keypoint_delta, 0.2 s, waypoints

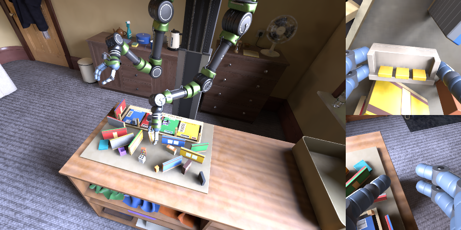R -362 493 790, -51 64 -57, -83 -20 52, 30, tips 0 -24 146, 12 23 147, -12 23 147. L -61 761 623, -17 98 -3, 30 2 -95, 75, tips 0 46 145, 12 -46 147, -12 -46 147. Base. Camera 825, 6 68 73, 100 -8 0

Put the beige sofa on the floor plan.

R499500500498499502505501497t500500500i500500500m500500500 L502461502497500513506502486t500488499i500509500m500510500 B500500500
